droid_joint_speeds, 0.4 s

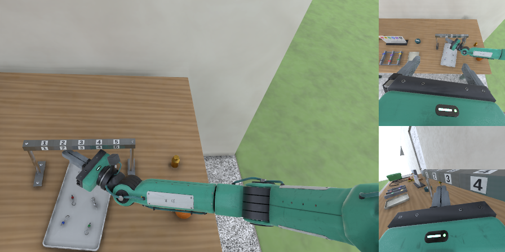R joints 24 18 -36 59 -116 -28 -32, 774 -242 120, 99 8 9, 8 -100 0, 1. L joints 46 34 -34 125 -121 80 2, 565 87 459, 49 -60 -63, -83 -54 -14, 110. Torso joints 836. Camera 327 65 902, 21 -61 -77, -85 -50 16

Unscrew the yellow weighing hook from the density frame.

[0.22, -0.96, 0.86, -0.72, 0.25, -1.13, -1.14, 1.00, 0.01, -0.01, -0.01, -0.01, -0.01, 0.00, 0.00, 0.00, 0.000]
